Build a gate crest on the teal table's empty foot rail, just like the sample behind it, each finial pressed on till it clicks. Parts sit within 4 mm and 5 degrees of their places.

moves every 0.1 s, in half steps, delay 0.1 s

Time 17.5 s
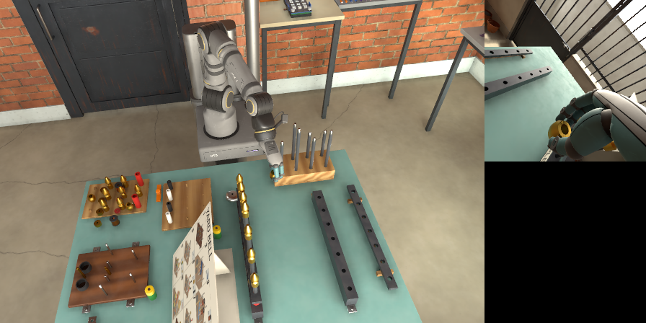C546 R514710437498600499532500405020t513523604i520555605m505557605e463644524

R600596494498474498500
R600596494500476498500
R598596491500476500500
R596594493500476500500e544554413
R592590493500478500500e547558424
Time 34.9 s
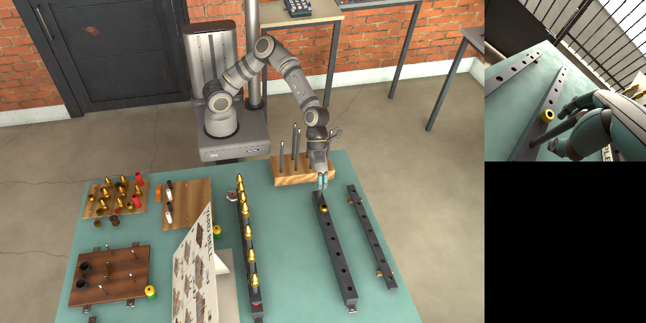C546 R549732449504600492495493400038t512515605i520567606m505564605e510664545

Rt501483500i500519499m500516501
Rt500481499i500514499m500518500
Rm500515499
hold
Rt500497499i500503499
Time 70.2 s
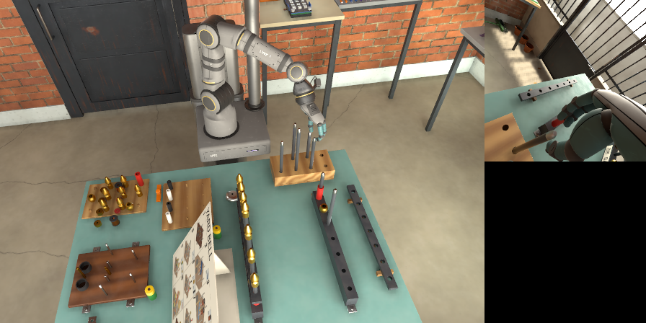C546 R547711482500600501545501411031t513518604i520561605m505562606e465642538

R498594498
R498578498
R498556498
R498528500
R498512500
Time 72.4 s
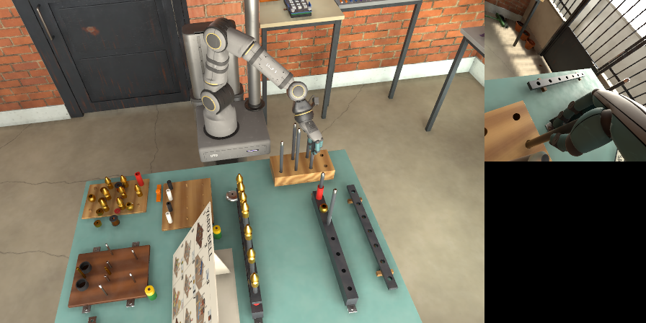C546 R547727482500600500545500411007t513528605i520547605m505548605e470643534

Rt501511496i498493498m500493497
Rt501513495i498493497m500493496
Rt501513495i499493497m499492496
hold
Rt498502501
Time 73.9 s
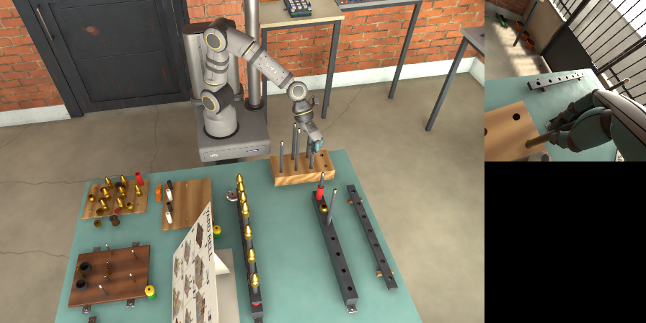C546 R547727482500600500545500411003t513529605i520544605m505546605e470643534

R498476498
R498450498
R499424496
R507404493
R516398484500496500500
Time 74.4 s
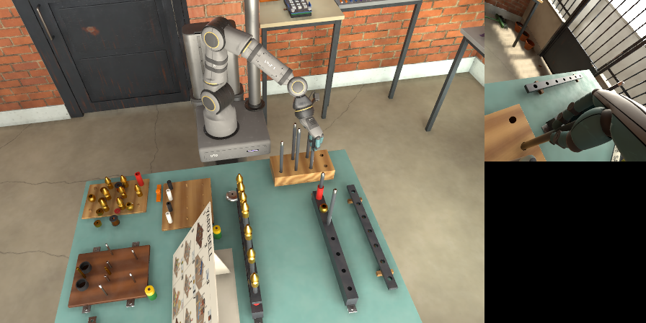C546 R547718481500600500545500411003t513529605i520544605m505546606e467642537

R534410472500494500500
R550424458500490500500
R570440443500486498500
R582450433500484498500
R583460425500482498500
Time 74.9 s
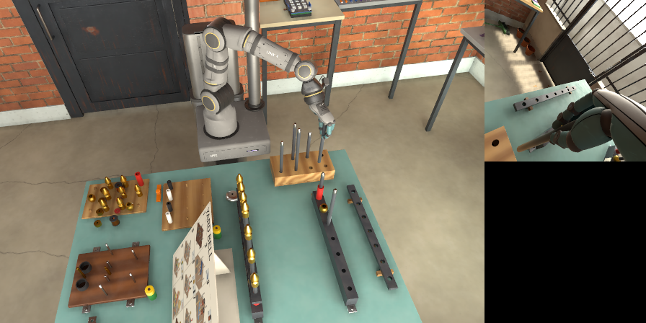C546 R556702474500600500551500414003t513529605i520544605m505546606e473644531

R573468421498482498500
R548480416498482498500
R520494414498482498500
R484514411498482498500
R456528409498482498500
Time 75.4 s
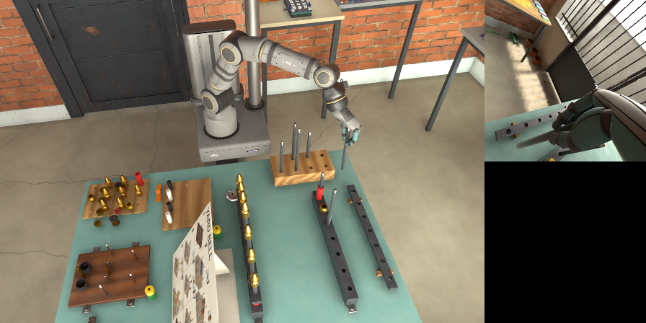C546 R568697458500600500561500421003t513529605i520544605m505546606e484649519

R436540410498482498500
R429544411500484498500
R434542422500486498500
R442534435500488500500
R458524454498490500500
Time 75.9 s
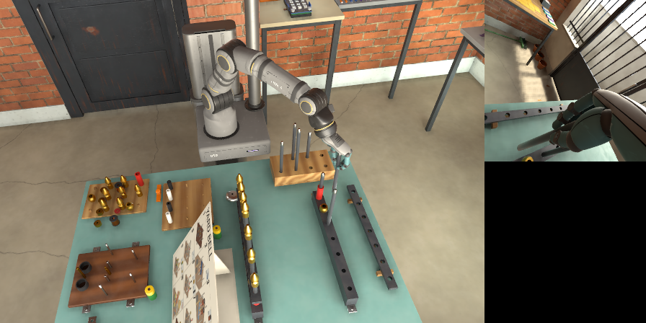C546 R556706440501600500570499429003t513529605i520544605m505546606e479651511

R472514470
R484506484
hold
hold
hold
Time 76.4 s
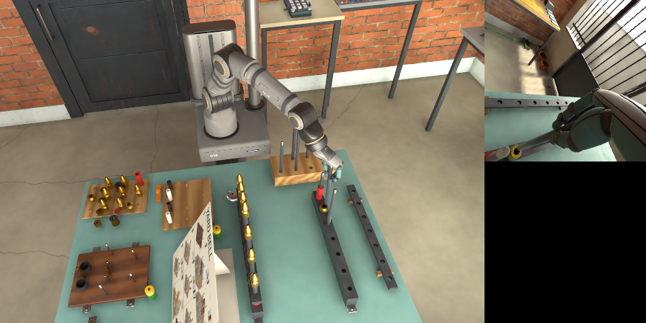C546 R551708435501600499573498432003t513529605i520544605m505546606e478652509

hold
hold
R498498502
hold
R498498502
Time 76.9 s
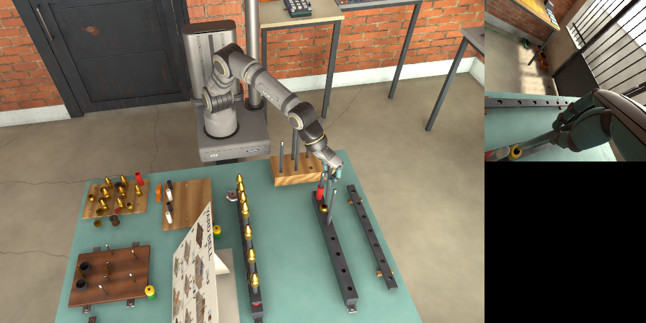C546 R551709435501600499573498432003t513529605i520544605m505546606e478651509

hold
hold
hold
R500498502500500502500
R500498502499500504500
R500498502499500506500
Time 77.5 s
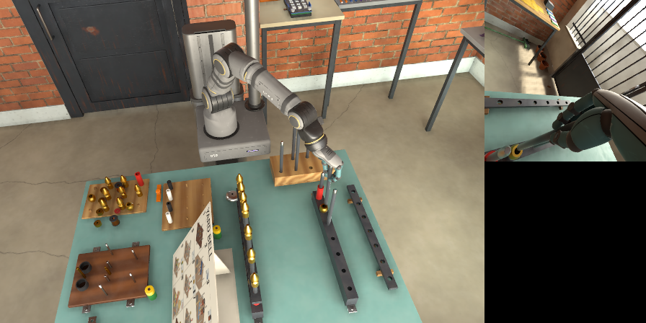C546 R552709435500600499573499432003t513529605i520544605m505546606e478651509

hold
R500498500499500504500
hold
hold
hold
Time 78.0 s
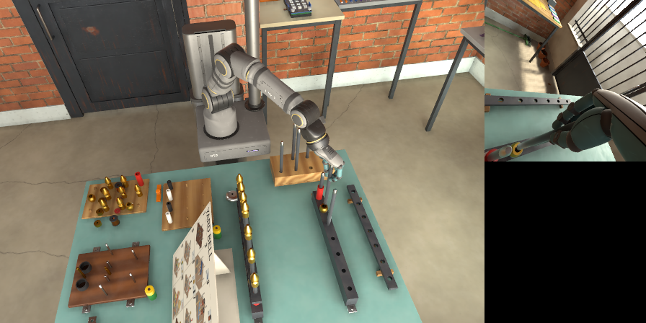C546 R552709435498600499573501432003t513529605i520544605m505546606e479652509

hold
R496504497
R494510497
R494514497
R494514497
R496512499
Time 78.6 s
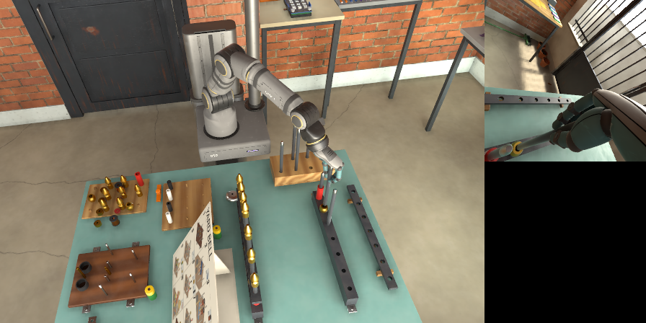C546 R551710435498600499573501432003t513529605i520544605m505546606e479652509

R498512500
hold
hold
hold
hold
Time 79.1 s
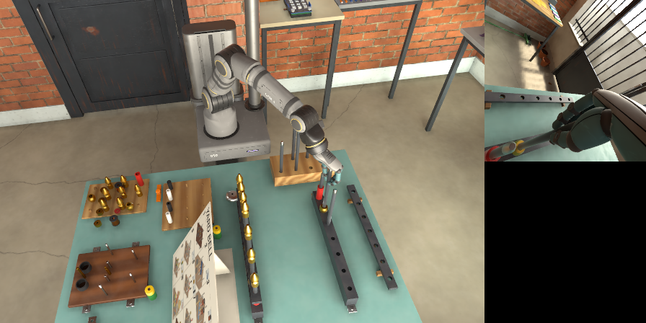C546 R551713435498600499573501432003t513529605i520544605m505546606e479652509

R498504500
R498510500
R498518500
R498520500e508502501
R498520500
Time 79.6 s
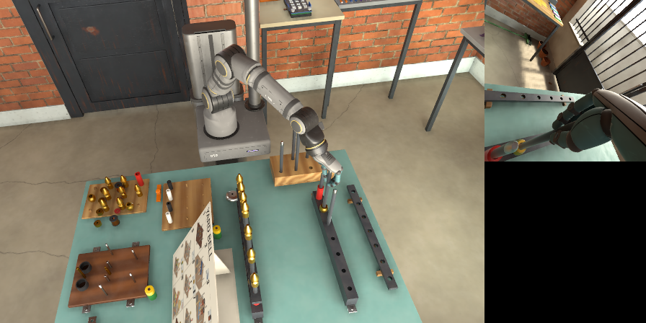C546 R551715435498600498573501432003t513529605i520544605m505546606e479652508

R498516500
R498512500
R498510500
hold
hold
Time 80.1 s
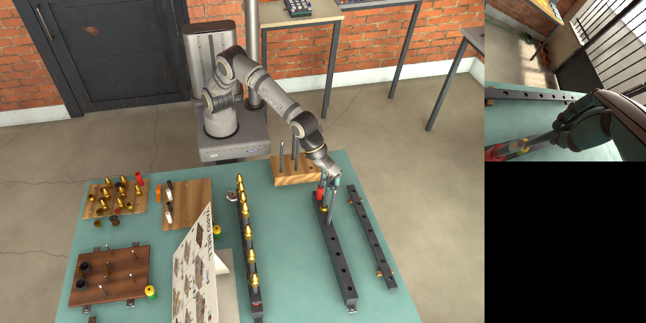C546 R551718435498600499573501432003t513529605i520544605m505546606e480653508

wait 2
R498506500
R498516498
R498532498
R498542498
R498542498
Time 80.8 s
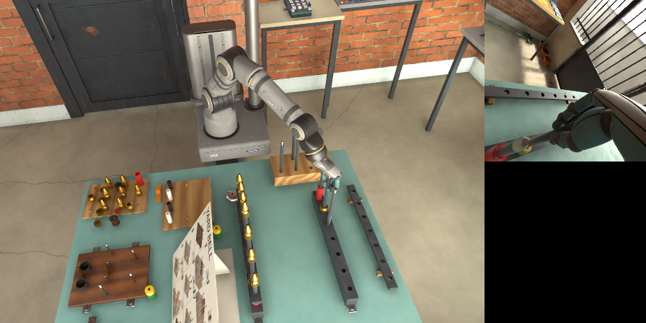C546 R551722435498600499573501432003t513529605i520544605m505546606e481654507

R498532498
hold
R498506500
hold
hold
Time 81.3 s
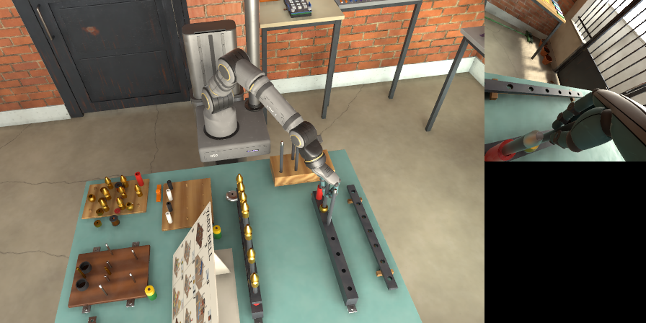C546 R552727435498600498573501432003t513529605i520544605m505546606e482654506

Rt500505499i499498499m500497499
Rt500501500i500500501m500499500
Rt500499500i500501500m500501500
R498500500t500498500i500501500m500502500
Rt500498500i500503500m500502500
Rt500497500i500505501m500503500
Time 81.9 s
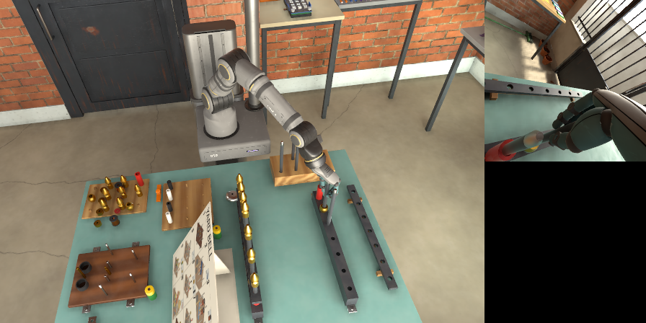C546 R552727435498600498573501432008t513527606i520546606m505549606e482654506

Rt500494499i499505499m500508499
Rt500489499i500512499m500509499
Rt500486499i500514499m500511499
Rt500484499i500516500m501514500
Rt500484500i500519501m501516501
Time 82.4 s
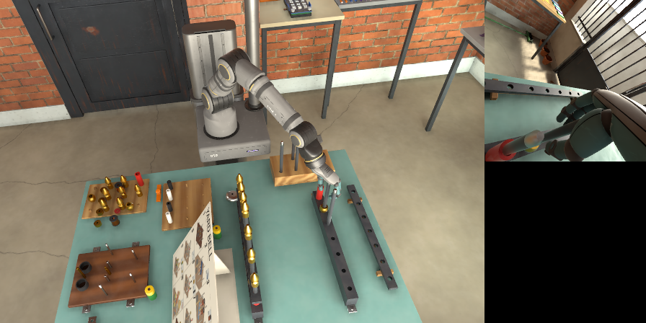C546 R552727435498600499573501432037t513512605i520562605m505562605e482654506

Rt500483500i500520500m501520501
Rt500485499i500518499m500518500
Rt500490499i500512499m500516499
Rt500492498
hold
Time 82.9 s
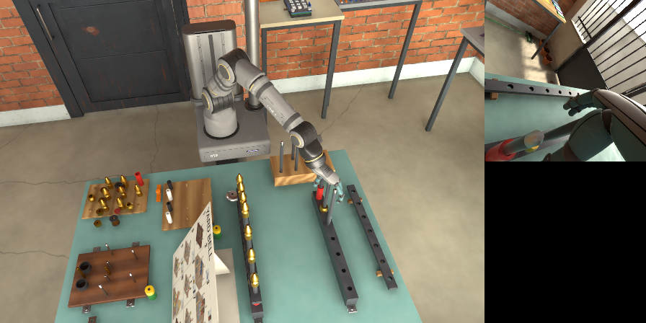C546 R552727435498600498573501432081t513492604i520588605m505588605e482654506

Ri500502500
Rt500499500
hold
hold
hold
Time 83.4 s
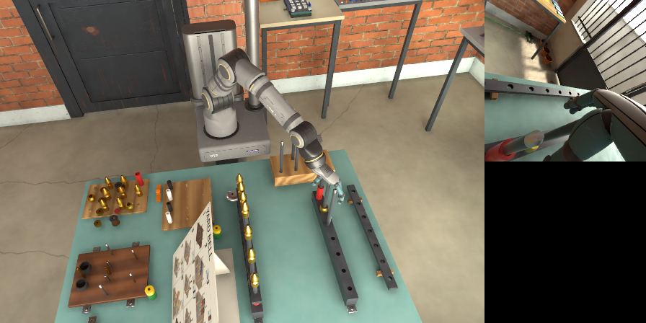C546 R552727435498600498573501432081t513489603i520588605m506590605e482654506

Rt500510501i500494500m500494500
Rt500512501i500489500m500489500
Rt500512501i500488500m500488500
Rt500512500i500489500m500488500
Rt500512500i500489500m500488500
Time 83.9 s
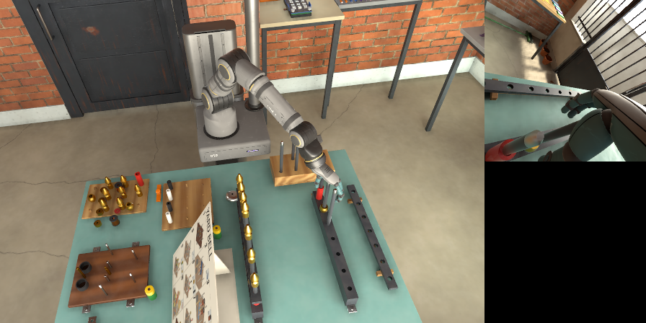C546 R552727435498600498573501432059t513503605i520574605m505577605e482654506

Rt500505500i500495500m500489500
Rt500504500i500495500m500495500
Rt500501500i500499500m500500499
Rt500507500i500496500m500499500
Rt500503500i500499500m500498500
Rt500504500i500497500m500497500
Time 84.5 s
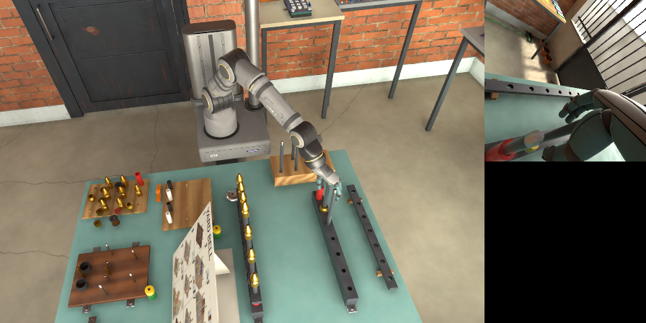C546 R552727435498600498573501432041t513513605i520566605m505567605e482654506

Rt500499500i500501500m500499500
R498490500i500501500
R498476500i500501500
R498450500
R498418500
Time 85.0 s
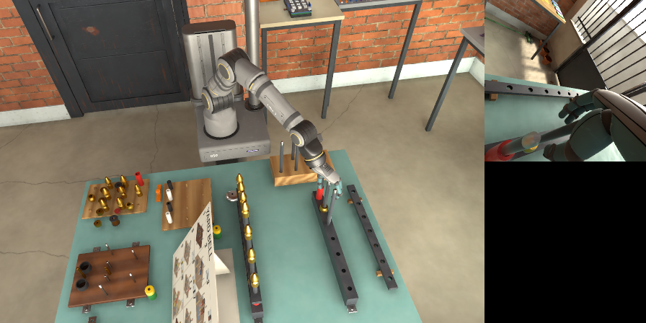C546 R552724435498600498573501432040t513513605i520566605m505566605e481654507

R492400501
R481398503500502500500
R462420511500504500500
R441448518500508500500
R416470525500510500500
